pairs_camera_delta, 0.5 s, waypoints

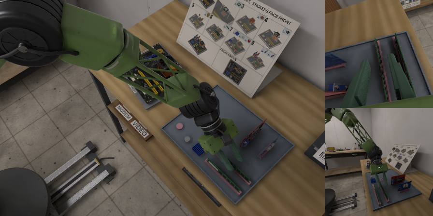R 227 176 818, 53 82 23, -76 57 -29, 33. Base. Camera 850, -8 -53 -84

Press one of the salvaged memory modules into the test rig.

position x=+2 y=+13 z=+20 rotation rx=+0.0 ry=+0.0 rz=-0.1 | base forward=+0 left=+0 turn_left=+0.0
